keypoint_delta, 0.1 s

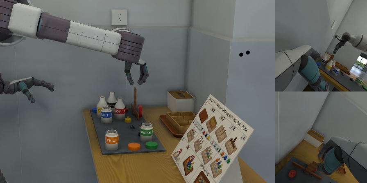R 2 475 2059, 4 100 1, 98 -4 20, 22, tips 21 37 153, 34 79 155, 9 80 154. L -477 533 1983, 85 38 -37, -49 29 -82, 119, tips 21 14 152, 30 -130 154, 6 -130 154. Base. Camera 672, 1 25 97, 100 -2 0

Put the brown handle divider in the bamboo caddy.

R498508502504500500495500498t500499500i500500500m500501500 L500500500i500500500m500500500 B500500500
